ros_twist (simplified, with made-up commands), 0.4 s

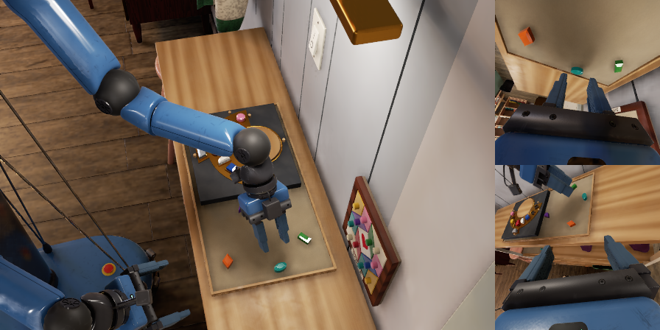R 497 -161 989, 49 65 -58, 64 -72 -28, 94. L 664 15 955, 32 -37 -87, 75 66 -1, 39. Base. Camera 752 -556 1981, -15 58 -80, 97 25 0

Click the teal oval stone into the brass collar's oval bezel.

right_twist: {linear: {x: 0.000, y: 0.000, z: 0.000}, angular: {x: 0.00, y: 0.00, z: 0.00}}
right_gripper: {position: 0.094}
left_twist: {linear: {x: 0.058, y: -0.070, z: -0.063}, angular: {x: 0.00, y: -0.01, z: 0.04}}
left_gripper: {position: 0.039}
cmd_vel: {linear: {x: 0.000, y: 0.000}, angular: {z: 0.000}}
